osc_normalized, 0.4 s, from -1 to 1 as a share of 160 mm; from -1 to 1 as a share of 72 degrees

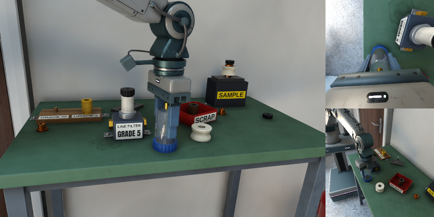R 677 224 49, 0 -1 -100, -34 94 0, 48. Camera 605 -289 266, 12 94 -32, 99 -11 5

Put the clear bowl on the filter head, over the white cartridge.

[0.003, 0.006, 0.248, -0.001, 0.002, 0.303, 0.30]
